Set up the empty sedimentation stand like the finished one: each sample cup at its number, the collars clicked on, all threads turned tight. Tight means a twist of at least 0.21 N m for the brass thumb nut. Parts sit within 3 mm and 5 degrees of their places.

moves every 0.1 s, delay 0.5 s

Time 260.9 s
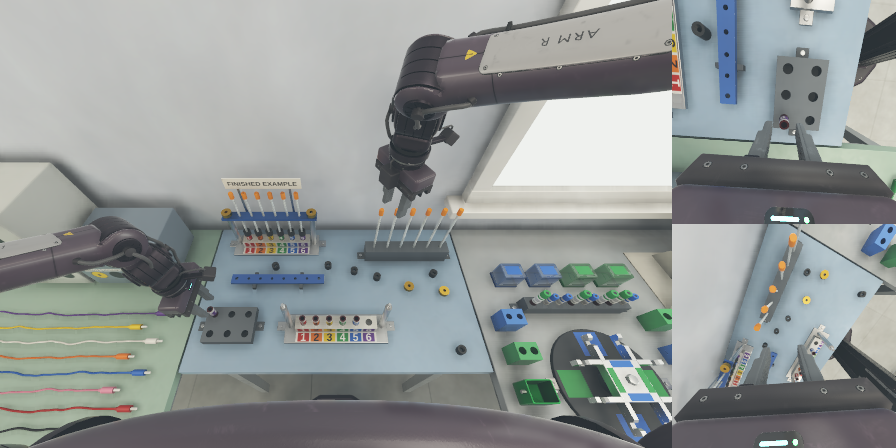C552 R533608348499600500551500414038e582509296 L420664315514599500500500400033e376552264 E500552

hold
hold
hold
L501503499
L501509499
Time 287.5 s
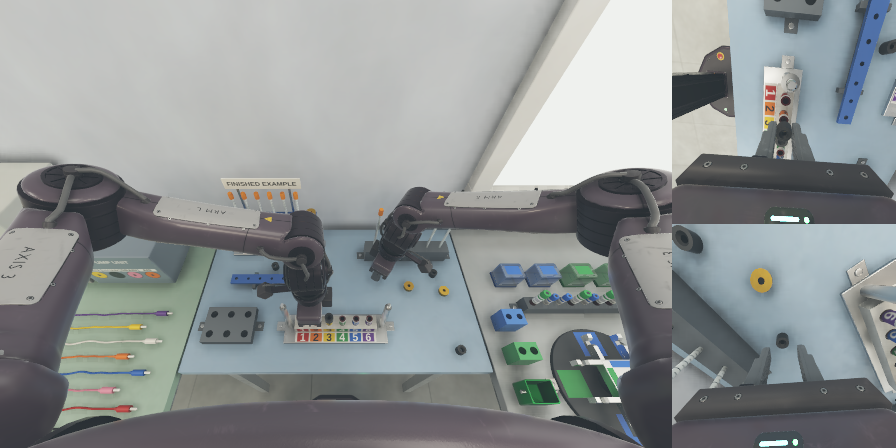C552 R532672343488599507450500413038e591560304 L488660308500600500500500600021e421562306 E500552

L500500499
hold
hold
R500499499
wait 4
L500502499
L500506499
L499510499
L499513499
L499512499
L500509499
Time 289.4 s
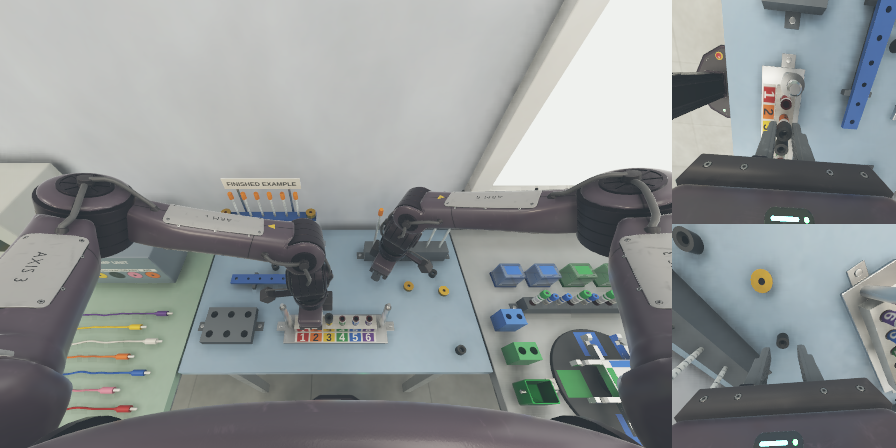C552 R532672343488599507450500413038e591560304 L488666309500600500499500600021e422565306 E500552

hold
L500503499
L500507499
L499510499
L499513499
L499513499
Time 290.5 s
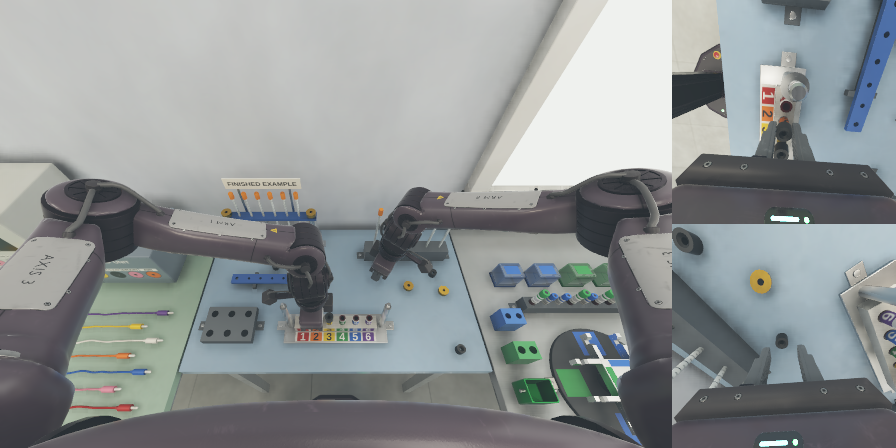C552 R532672344488599507450500413038e590561305 L489669310500600501500499600021e423567307 E500552

L499488498
L500493498
L500497499
hold
R500500499
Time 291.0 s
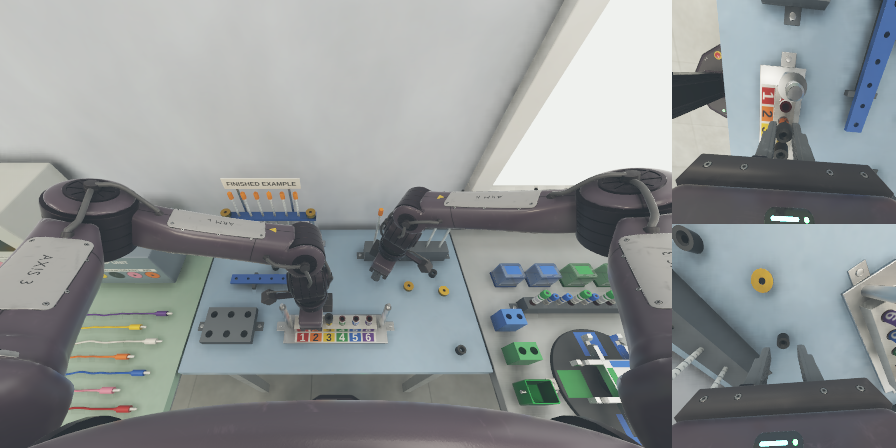C552 R532672343488599507450500413038e590560303 L488667308500600500500500600021e422566305 E500552

hold
R500500499
R500505500 L499501499
R499510501 L499504499
R498517501 L500508499e503501501
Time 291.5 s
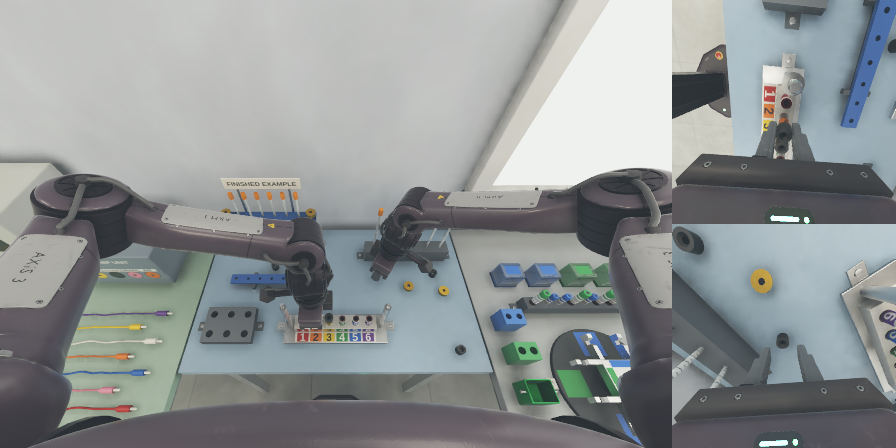C552 R532672343488599507450500413038e591560304 L488664308500600500500500600021e421565306 E500552

R498521500 L500510499
R500517499 L499508499
R500509499501500500475 L499505499500500500514
R500503499
R500500498500500500500
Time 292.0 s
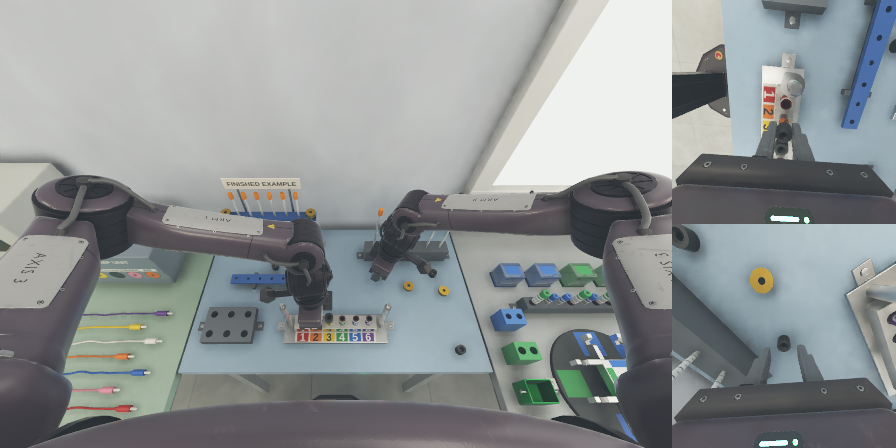C552 R531677344488599507450500414038e588563304 L488666308500600500499500600021e422565306 E500552

hold
L500500499
hold
L500499499
L500495499
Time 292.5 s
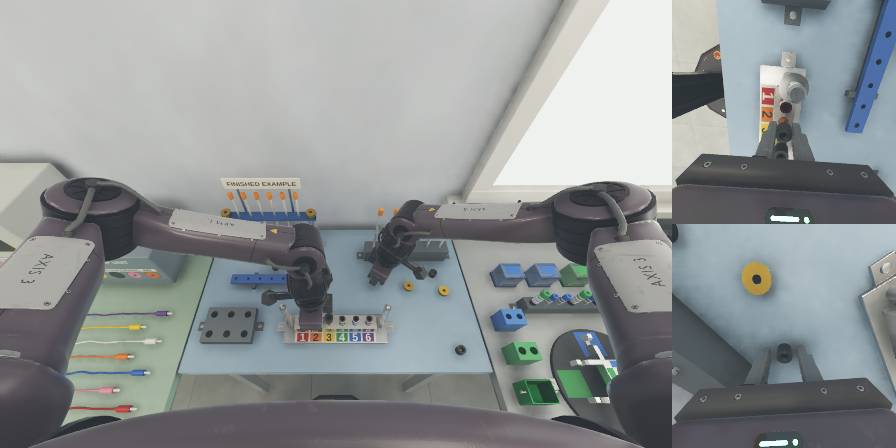C552 R531682344488599507450500413022e587566304 L488669308500600500500500600034e422566306 E500552

R499499499500499500490 L499490499500500500503
R497496496500498500500 L498483500
R494492493500497500500 L497477503500498499500
R488485486500494500500 L492472510500493497500
R482478479500491500500 L485472518500487496500
R476473470500488500500 L477476528501481495500
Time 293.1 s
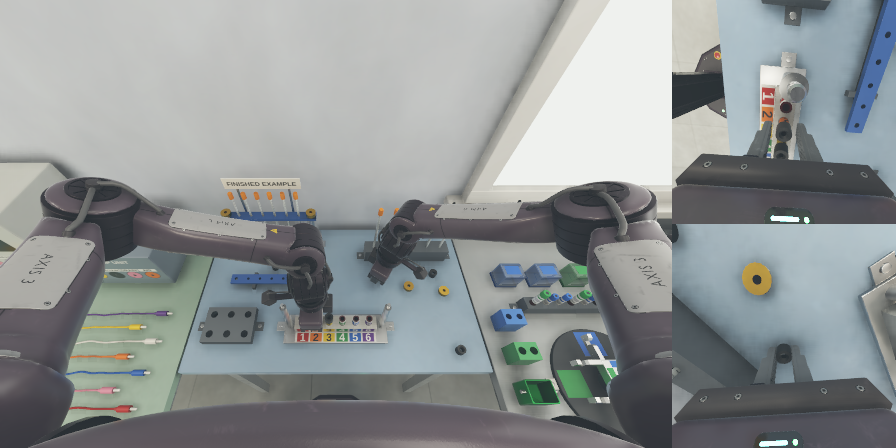C552 R531682344488599507450500413020e587566304 L488668308500600500500500600035e422565306 E500552

R473470463500485500500 L472482536502477493500
R472469460500484500500 L469490541503474492500e468495481
R472469460500484500500 L468500543503473493500e473500482
R474475462500484500500 L468512542504472493500e480506484
R477483464499486500500 L470521540505472493500
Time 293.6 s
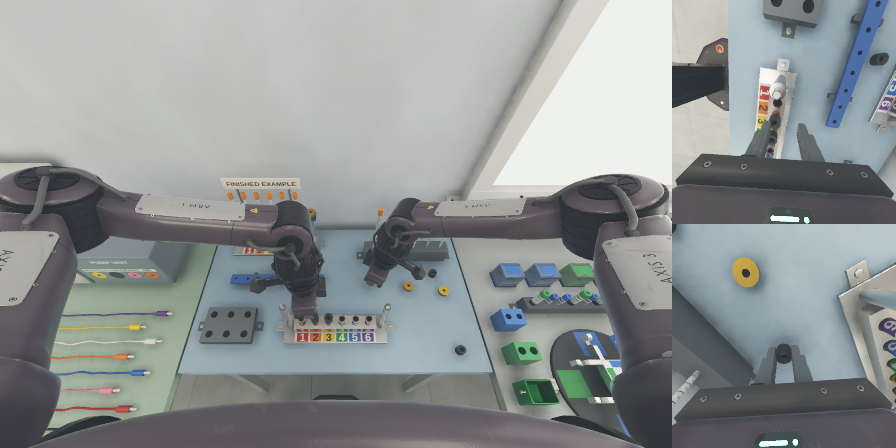C552 R525674337487599505460500408020e588561305 L484654315504600501485500599038e410559302 E500552

R482491471499489500500 L473529537506474494500
R487498479500492500500 L477533533506476495500
R493502488500495500500 L482530525505480497500
R498504494e494500502 L488524518504486498500
R501503497 L495516509503492499500
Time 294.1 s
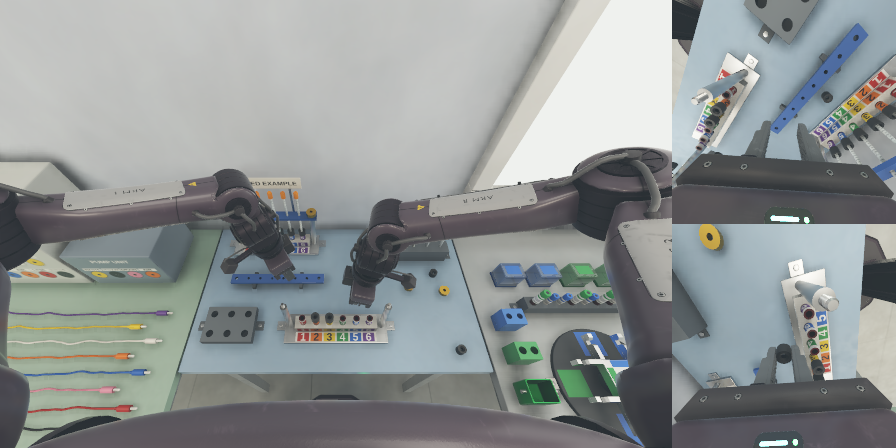C552 R511659316486599502490500401020e584554307 L467654338515598512438500579038e397560293 E500552

L498509503
L500503500501499500500
hold
L501500498
hold
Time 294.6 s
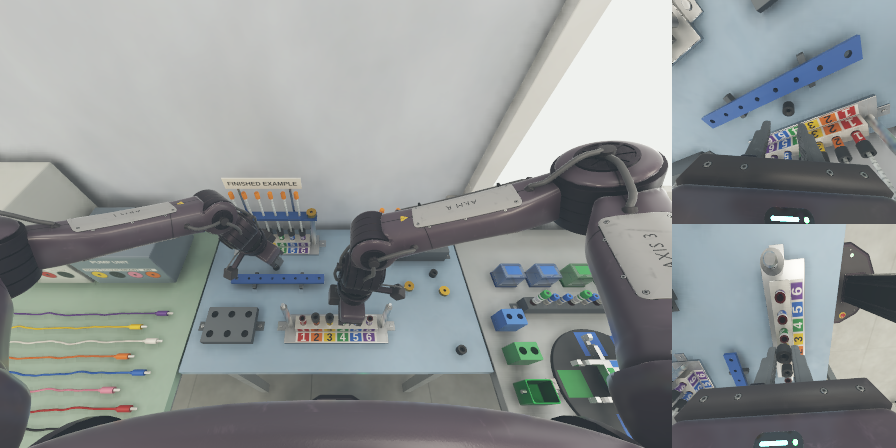C552 R506659308486599500500500400020e580554309 L456670353516595526414500551038e397568290 E500552

hold
hold
L502499499
R502500499 L502498498
hold
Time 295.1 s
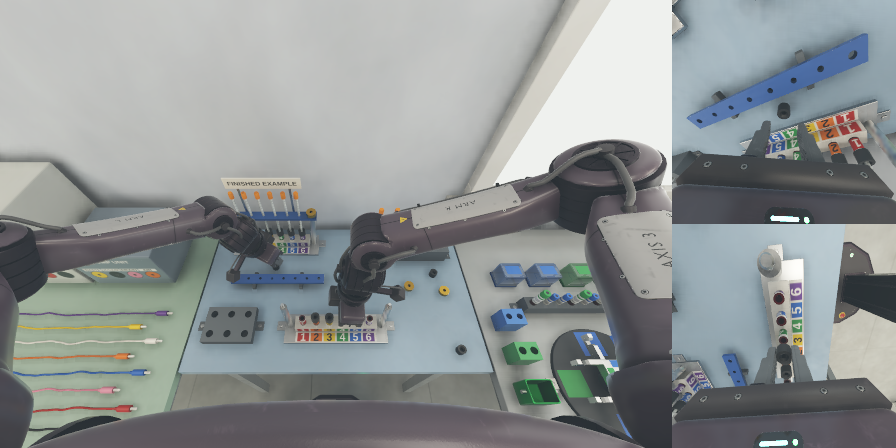C552 R506659308486599500500500400020e580554309 L456672354515595527413500550038e397569290 E500552

L501499499
hold
hold
hold
hold
hold
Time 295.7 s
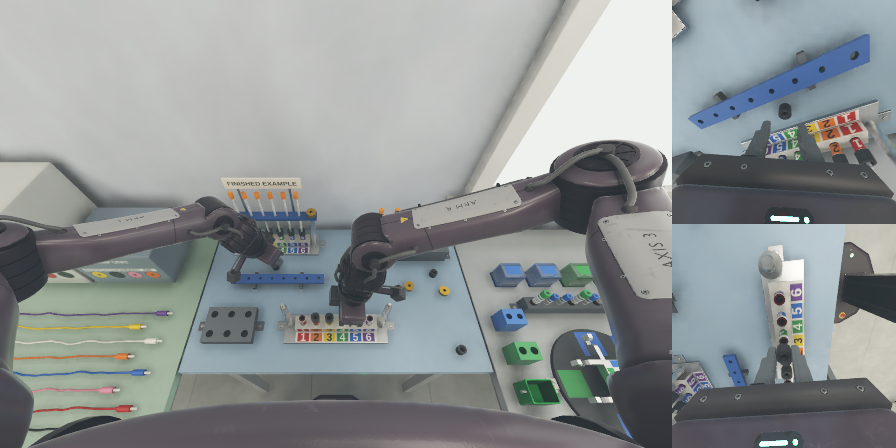C552 R506659308486599500500500400020e581554309 L456671353515595527413500550038e397569290 E500552

R501502499
R501506499
R501511499
R501513499
R500512499
R500509499
R501506498
R501503498
R501501499
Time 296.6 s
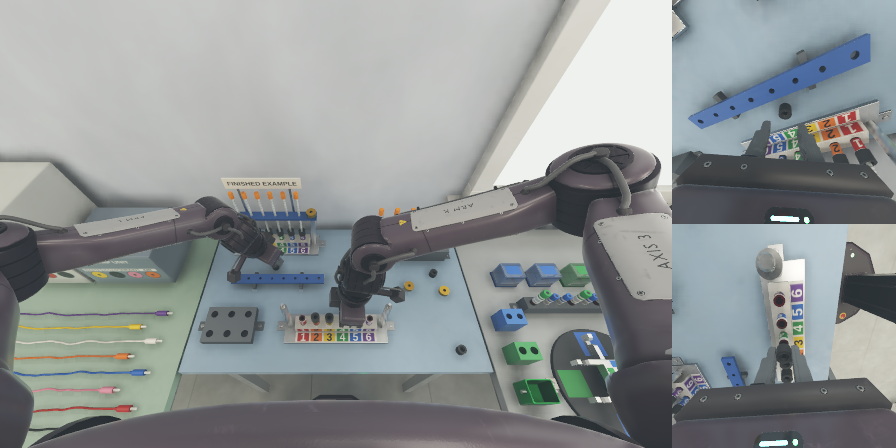C552 R506663308486599500500500400020e580557309 L456672353515595527413500550038e397569290 E500552

hold
hold
R500503499
R500507499
R501510499
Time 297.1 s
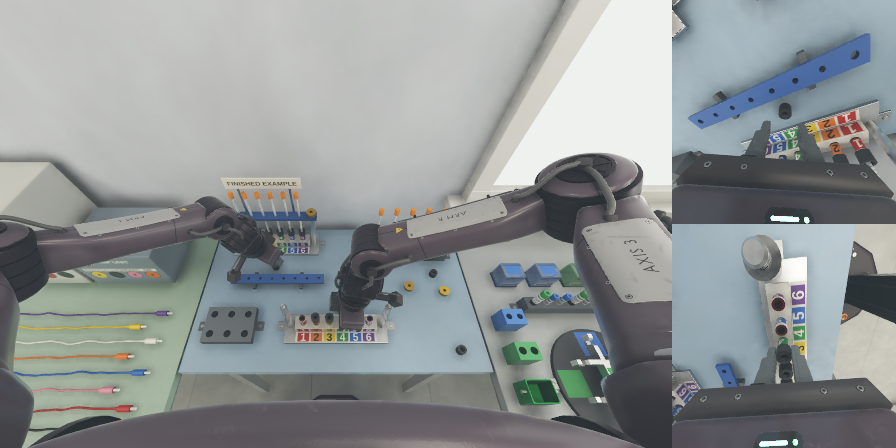C552 R506667308486599500500500400020e579559309 L456672353515595527413500550038e397569290 E500552

R501513499
R502513499
R502512499
R503506499
R503500499
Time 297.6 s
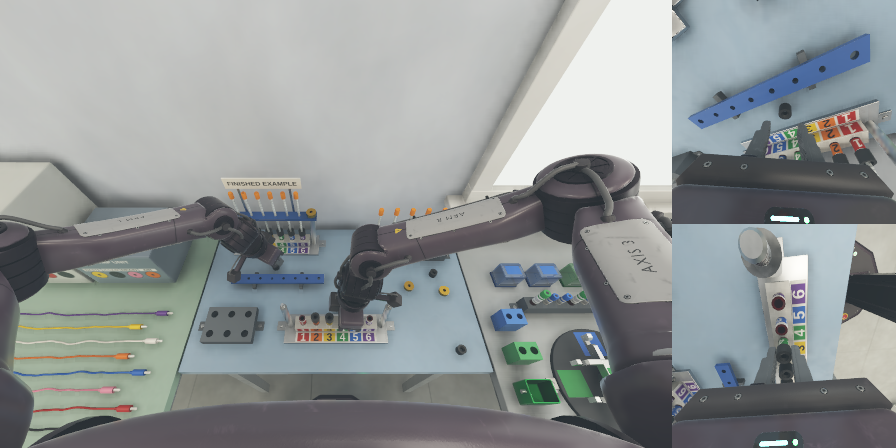C552 R506667309486599500500500400020e579559309 L456671354515595527413500550038e397569290 E500552

R503493498
R502487498
R502488498
R502493498
hold
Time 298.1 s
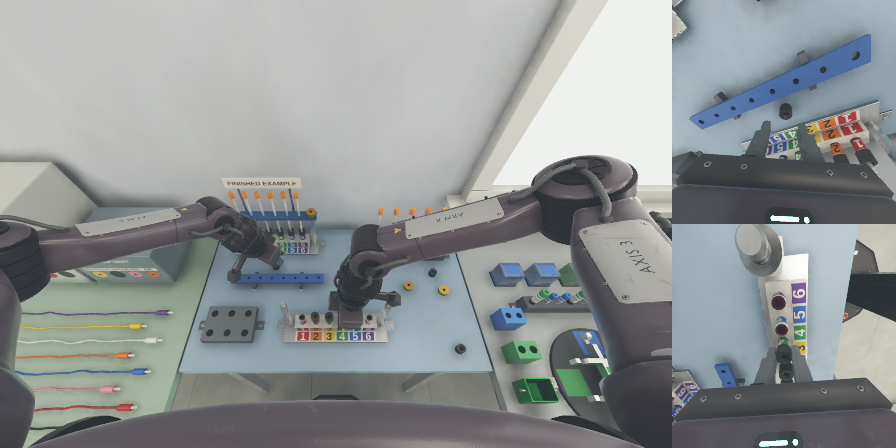C552 R505668309485599500500500400020e579560309 L456672354515595527413500550038e397569291 E500552

hold
hold
hold
R502501499 L501504498
R502504499 L500511498
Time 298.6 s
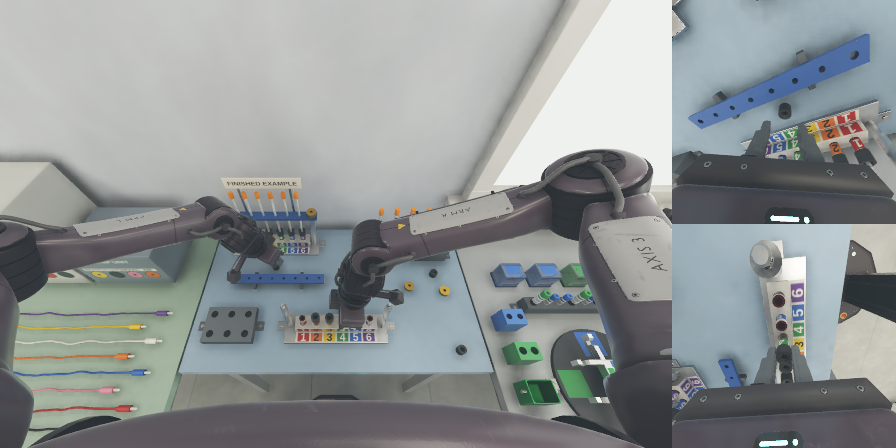C552 R506663308485599500500500400020e580557309 L456671353515595527413500550038e397569290 E500552

R502507499 L499518499
R502508499 L500520499e509508505
R502507498 L501516499
R502505498500500500515 L501508500500500500475
hold
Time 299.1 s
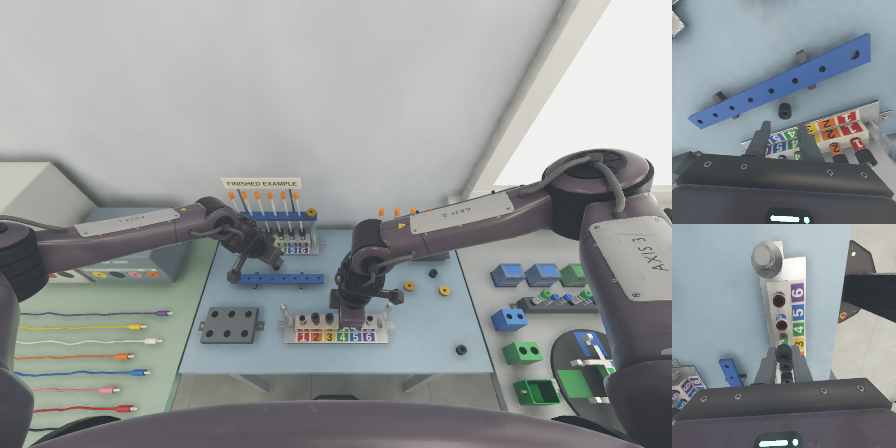C552 R506664308485599500500500400020e580558309 L456673353515595527413500550038e397570290 E500552

hold
L501499499
hold
hold
hold
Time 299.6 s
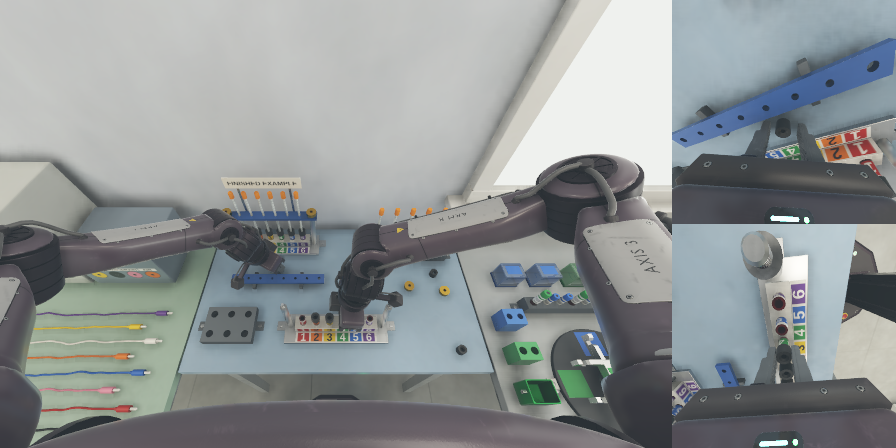C552 R506667308485599500500500400020e580559308 L456681353515595527413500550038e400572291 E500552

R501500499
hold
R500496499 L501495499500500500490
R501490499500500500503 L501490498500501500500
R503481500500499499500 L503483497500507500500
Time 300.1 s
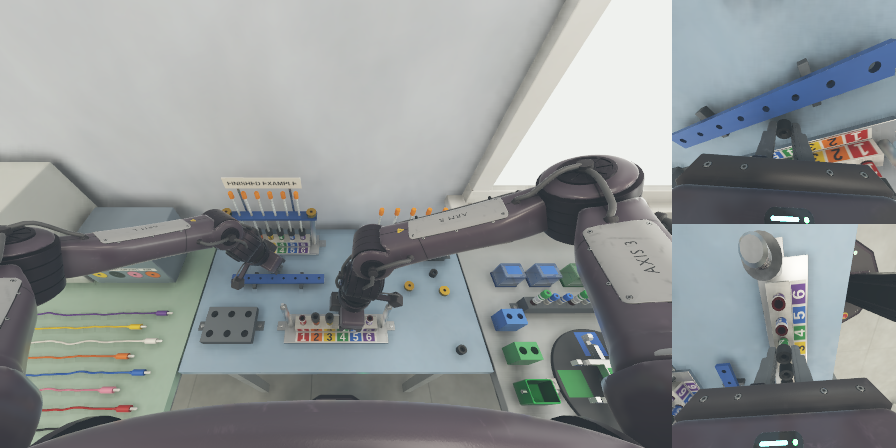C552 R506667308485599500500500400030e580559308 L456681353516595527413500550021e400573291 E500552

R507474503500497499500 L506478494500515500500
R515468509501495498500 L510475490500526500500
R524464513500492497500 L514475487500536500500e498481504
R533463519500489496500 L516476484500544500500e503480508
R539465523501487495500 L517477482500550500500e509479513
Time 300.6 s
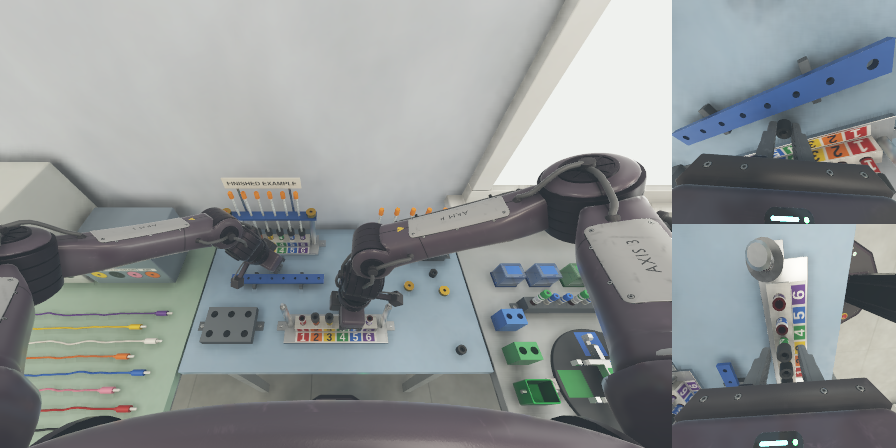C552 R506665308486599500500500400038e580558308 L456679353516595526414500550021e399572291 E500552

R544473524501486495500 L517478481500552500500
R548481524501486495500 L516478481500552500500
R551493523501486495500e518486487 L516479481500551500500
R551504523501486495500e516493489 L515479482500551500500
R549515522502486495500e511501493 L514478482500552501500
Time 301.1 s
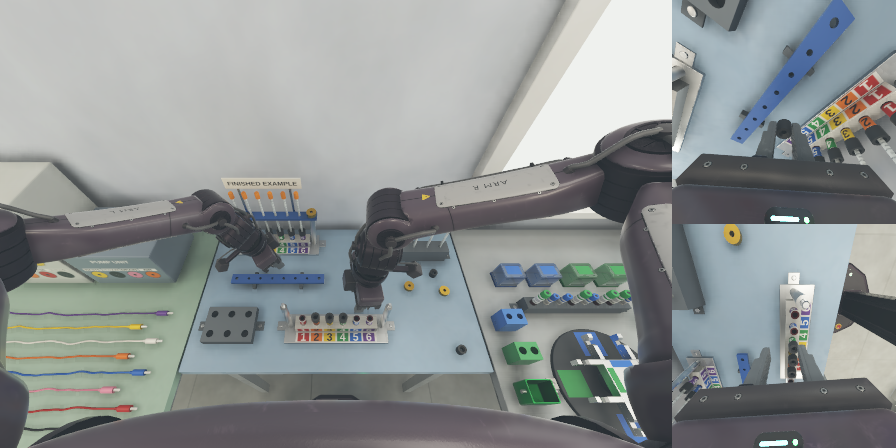C552 R518646316491600499515500401038e591542305 L462666347529595512462500593020e398560293 E500552

R546524522503486495500e506506497 L513478482500552501500
R542533522503486495500 L512482481500552500500
R539538521503486496500 L510486479500552500500
R536539520503486496500 L508490477500552500500e540477510
R534537519504487496500 L508495475500551500500e538487508
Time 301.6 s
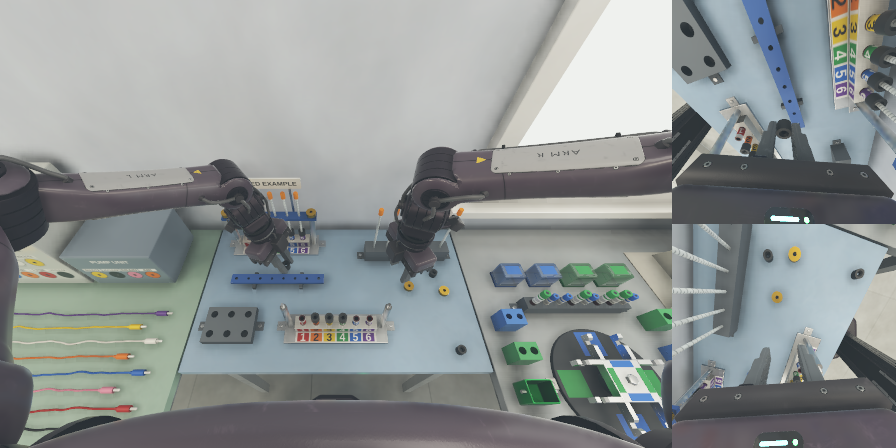C552 R542641329499600500538500408038e600536298 L470655338528595485548500588020e406551300 E500552

R527532515503489497500 L507500474500551500500e534493506
R518525511502492498500e489509508 L507503474500551499500
R509516506502496499500e489505508 L504506476500551500500e530498503
R503508502e492502505 L502510477500551500500
R500503499e494503504 L501514479500550499500
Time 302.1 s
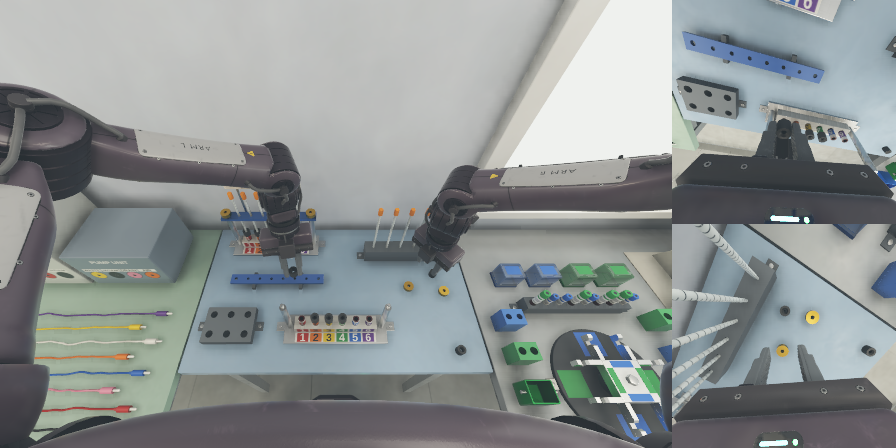C552 R564659341507600505561500421038e601542298 L476646327502595469600500507020e426537308 E500552

Re498503502 L499517482500547500500e520507502
L500517487500538500500e515512502
L499517490500528500500e512510501
R499499500500499500500 L499511494500516499500e509506500
L499507497500507499500
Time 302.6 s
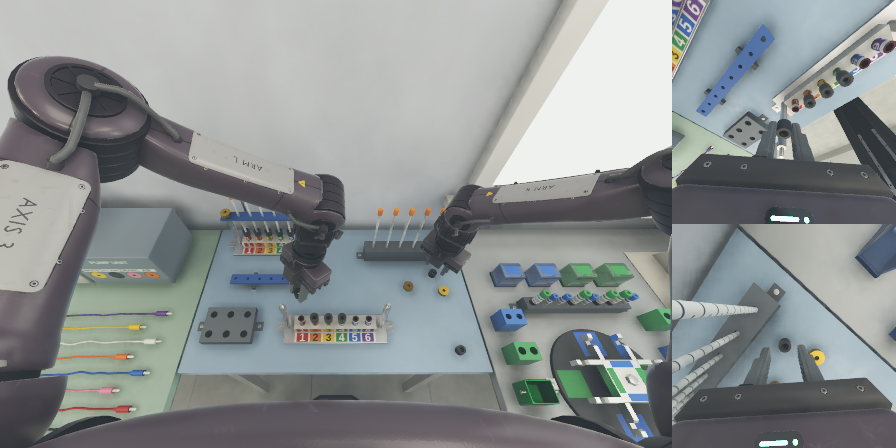C552 R574671347509599510571500429038e597545300 L479649313474595484553500415020e445533310 E500552

L499503498
hold
hold
hold
L499500499
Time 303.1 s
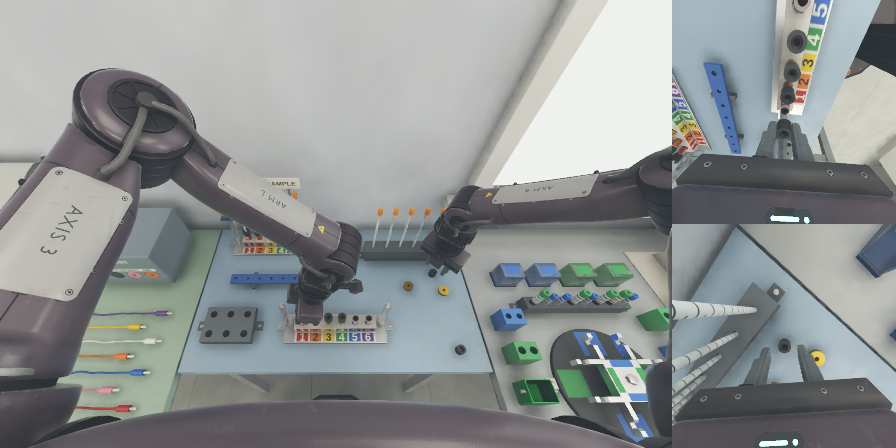C552 R574672347509599510571500430038e598546300 L479658309469595499502500400020e450537311 E500552

R497498498 L497500499
hold
hold
hold
hold
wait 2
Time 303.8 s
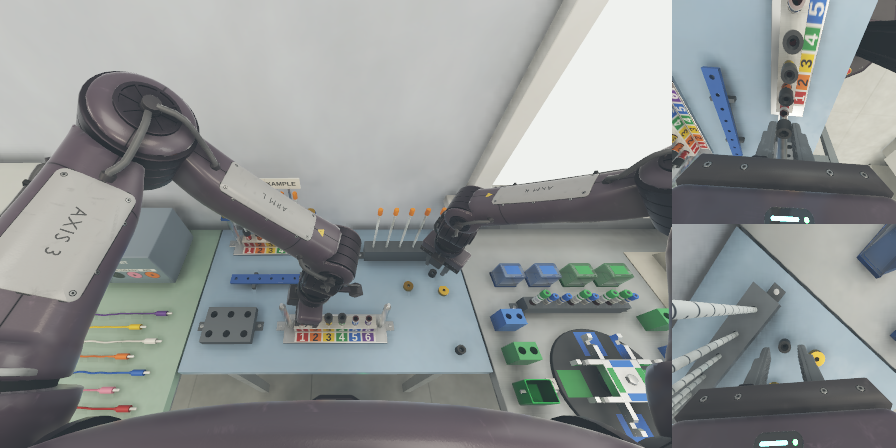C552 R573672347509599510571500430038e598546300 L479659308469595500500500400020e450538311 E500552

hold
L499503499
L499506499
R499499499 L500510499
L500513500e502516501
L499512499e496518502
L499509499e497516501
L499506499e496512501
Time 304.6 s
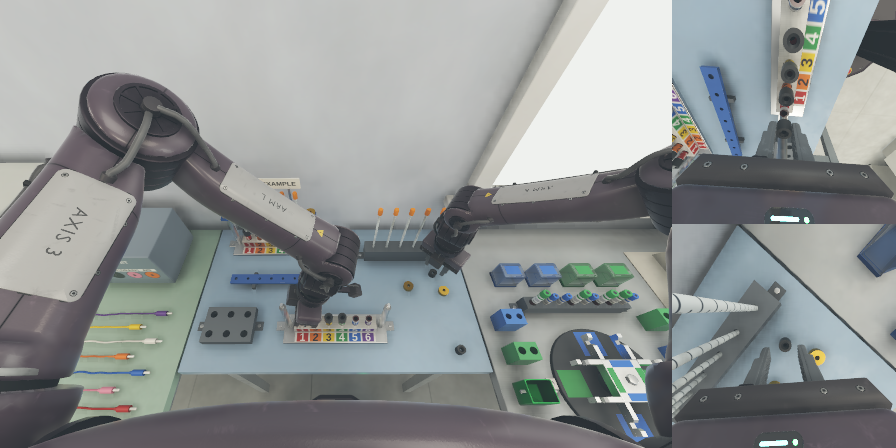C552 R573672347509599510571500430038e598546301 L479660308469595500500500400020e450538311 E500552

L499504499e495510501
hold
hold
hold
L499503499
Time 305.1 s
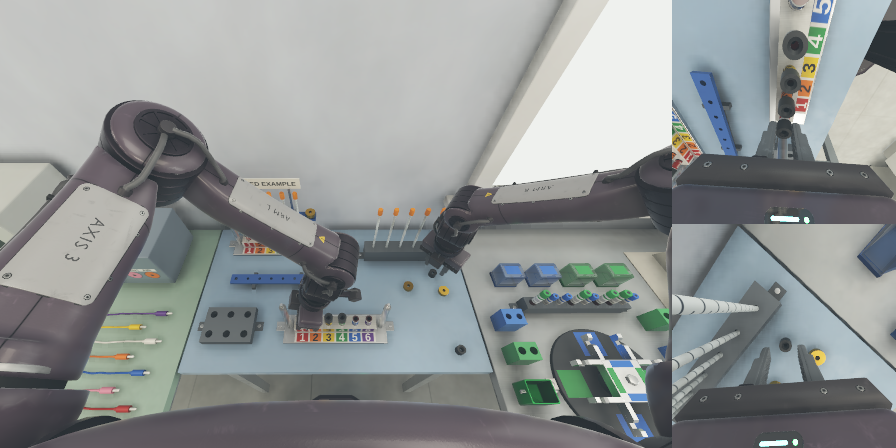C552 R573672347509599510571500430038e598546300 L479666308469595500500500400020e450545311 E500552

L498507499e497512500
L498509499e494515500
L497512499e496514500
L497513499e499511500
L497511499e500510500
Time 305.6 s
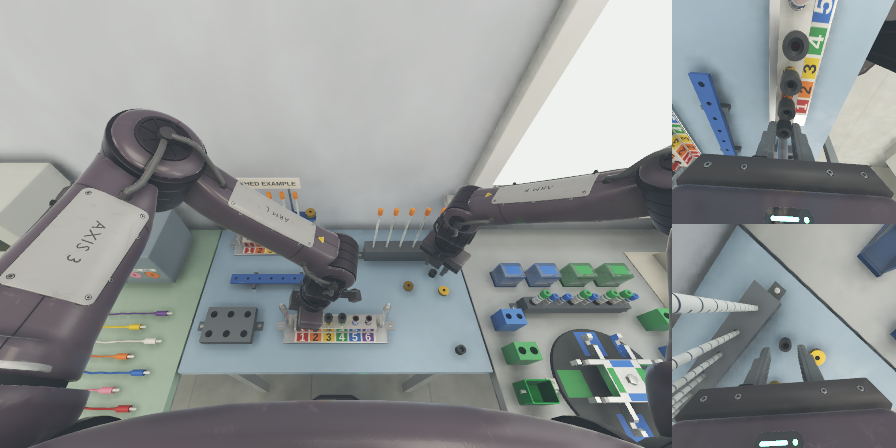C552 R573672347509599510571500430038e598546301 L479667308469595500500500400020e449548312 E500552

L498506499
L498499499
L499493499
L500488499
L500488499
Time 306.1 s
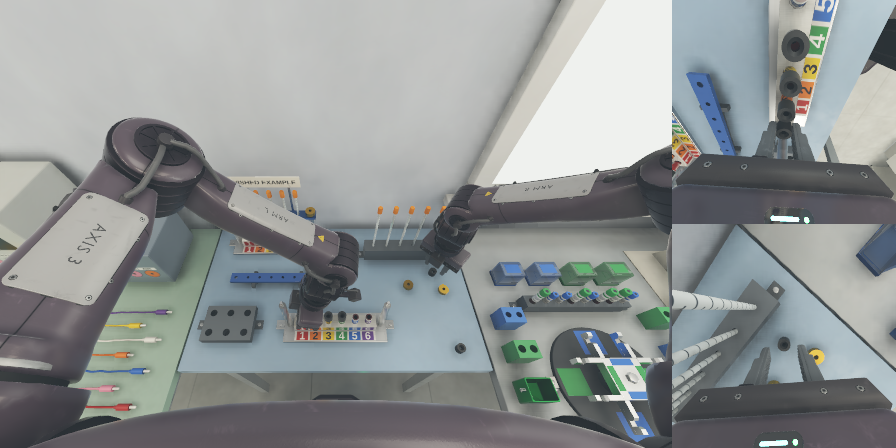C552 R573671348509599510571500430038e597546302 L479666310468595500500500400020e447550313 E500552

L500493499
L500497499
hold
hold
hold
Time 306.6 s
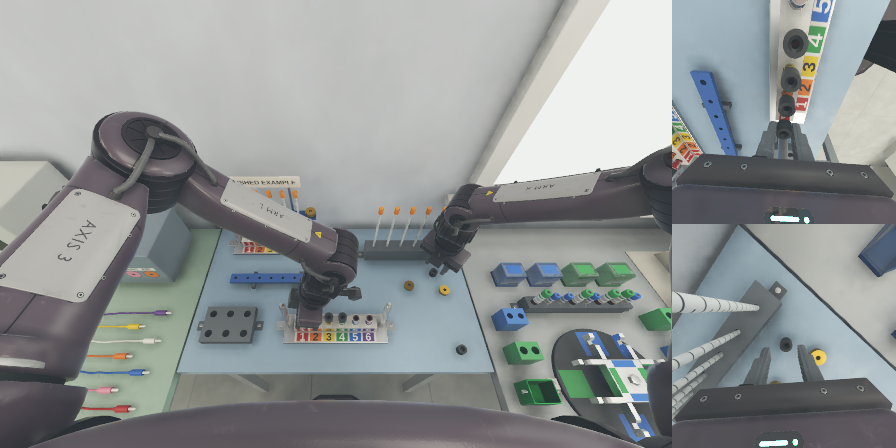C552 R573671347509599510571500430038e598545300 L479663308469595500500500400020e446548312 E500552

R500504499 L499501499
R501511499 L499503499
R501517499 L499507499
R500520499 L500509499
R499516499 L500507499
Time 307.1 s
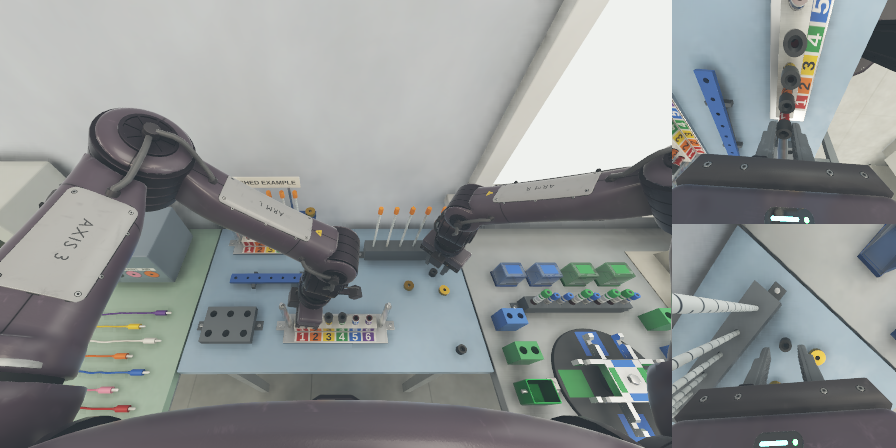C552 R573671347509599510571500430038e598545300 L479662308469595500500500400020e446547312 E500552

R499509499501500499474 L499504499500500500515
L499502499
R499500499
hold
hold
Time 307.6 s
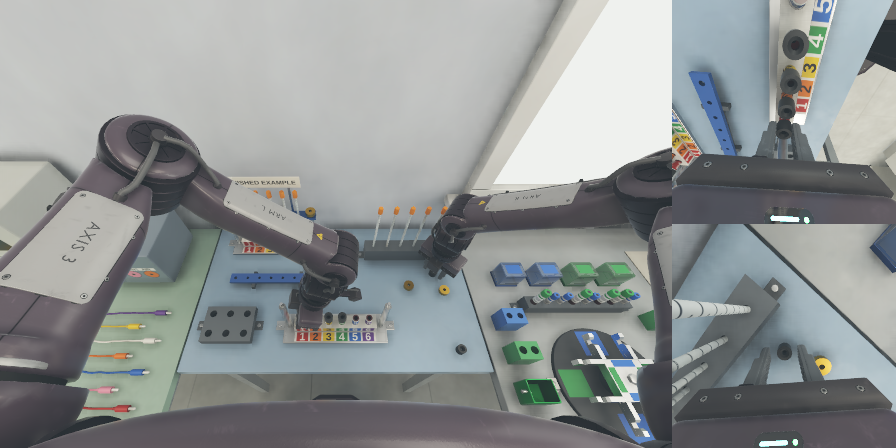C552 R574680347509599509571500430038e595552302 L479666308469595500500500400020e447550312 E500552

hold
hold
hold
L499499499
L499496499
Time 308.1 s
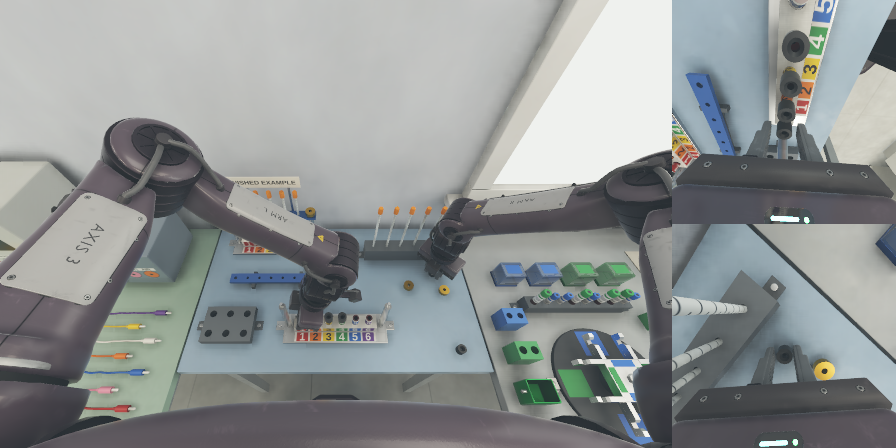C552 R574681347510599510571500430021e595552302 L479666308469595500500500400035e447550312 E500552

R499498498500501500500 L499491499500500500511
R496494497500502500500 L500484500500500499500
R492487494500503500500 L500478503
R484476488500507500500e506493497 L500476513500500497500
R477466483500511500500e508489495 L500479524500500495500e491490498
R470458479499514500500e508490494 L497487534500500493500e481490498
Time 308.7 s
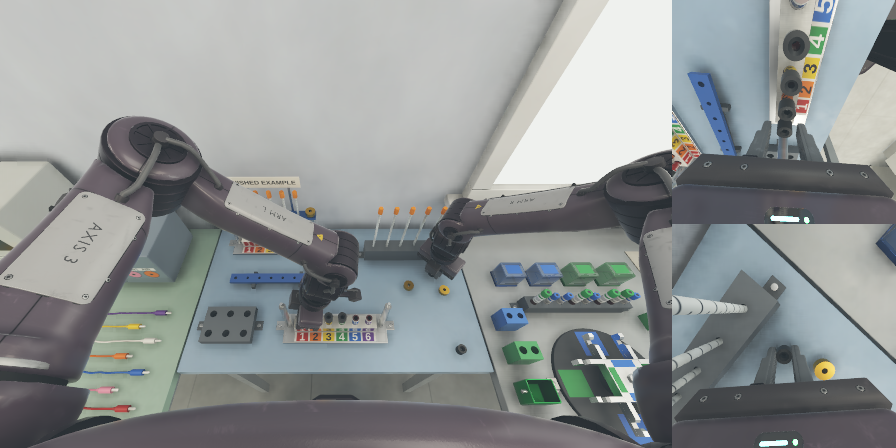C552 R574680347510599510571500429021e595552302 L479664309469595500500500400035e446549312 E500552

R465454476499515500500e504491497 L491497541500500491500e475492497
R461456474500516499500 L480506542500500490500
R457458473500517499500 L472512538500500489500
R453461473499517500500e479485512 L466518530500500490500e459519491
R452465471499516500500e472485514 L465522523501500491500e461523490
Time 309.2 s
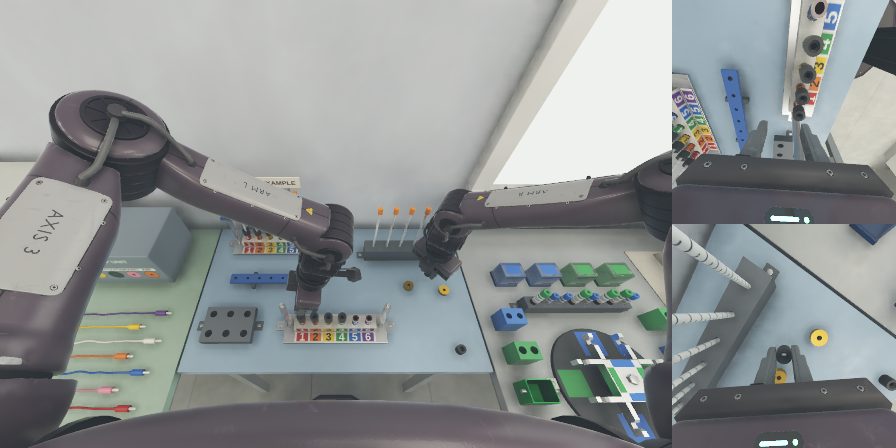C552 R566669341511599509561501421021e598548300 L480655317474597500500500400046e441542311 E500552

R452472470499516500500e466485515 L470523514501500492500e470523490
R452480469500517500500e459483515 L478520508501500494500e479520492
R454493468500516500500e455491515 L488514503e491514497
R457506470500514500500e456500513 L496508500
R467521476500511501500e463514511
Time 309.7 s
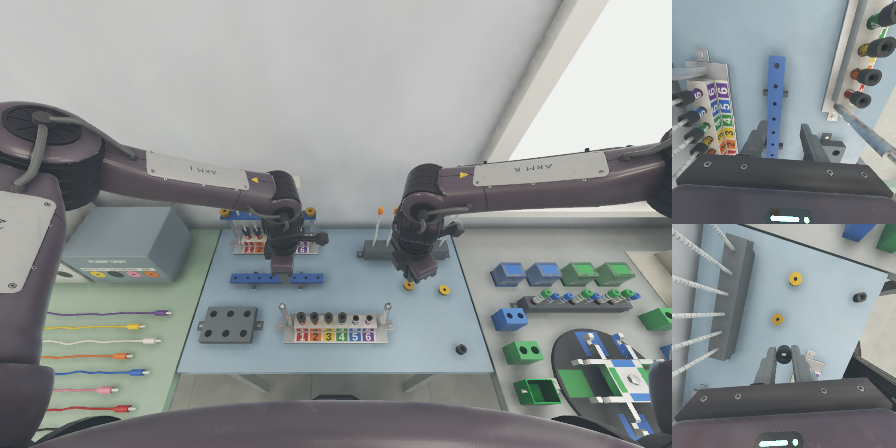C552 R544646327513599505534500406021e596541301 L467660337493600499500499400046e423544308 E500552

R478532483500508501500e471523508
R489535491500505501500 L502499500
R498532496
R501522499
R501512499 L501499498
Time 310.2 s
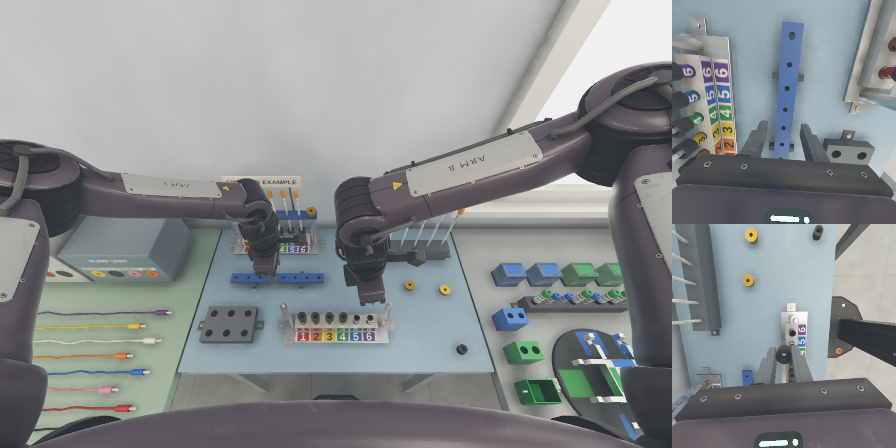C552 R518643311515599501505500400021e571537310 L459669341500600500500500400046e414552305 E500552

R500504499
hold
hold
hold
R502500499
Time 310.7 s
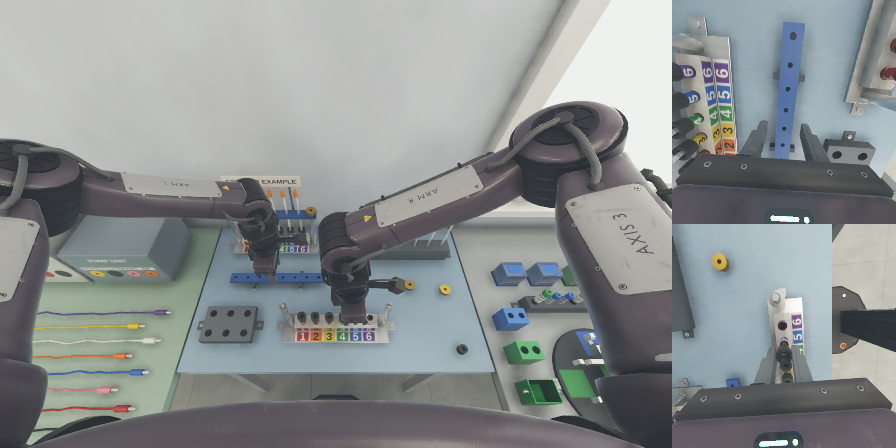C552 R514657308514599500500500400021e565545312 L459668341500600500500500400046e414551304 E500552

R503500499 L502499499
hold
R502499499
hold
hold
hold
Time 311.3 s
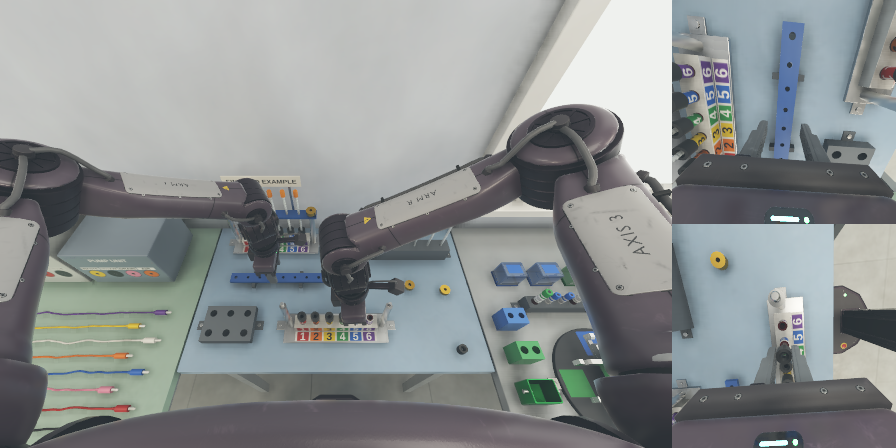C552 R515657308514599500500500400021e565546312 L459668341500600500500500400046e414551304 E500552

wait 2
R500503499
R500506499
R501510499
R501513499
R500512499
R500509499
